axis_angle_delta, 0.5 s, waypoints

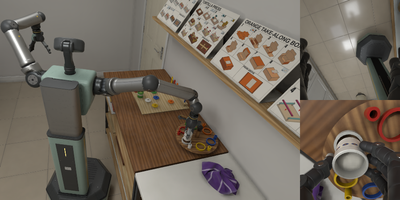R -52 -822 109, 2 -2 -100, 97 -24 2, 48, tips 0 -33 144, 23 23 146, 0 33 146, -23 24 146. L 490 413 319, 0 0 -100, 0 -100 0, 126, tips 0 76 145, 23 -74 147, 0 -74 147, -23 -74 147. Base. Camera -1114 -498 1104, 81 -2 -58, 6 -99 12

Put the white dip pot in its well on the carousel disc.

right position: -0.1 -0.1 -0.1; rotation: -0.73 0.46 -0.50 0.1; gripper: 3.3; thumb: 0.0 1.6 -0.4; index: 0.0 -0.9 -0.3; middle: 0.0 -0.9 -0.2; ring: 0.0 -0.8 -0.2
left position: 0.0 -0.1 0.0; rotation: -0.37 -0.93 -0.10 0.1
base: 0.0 0.0 0.0
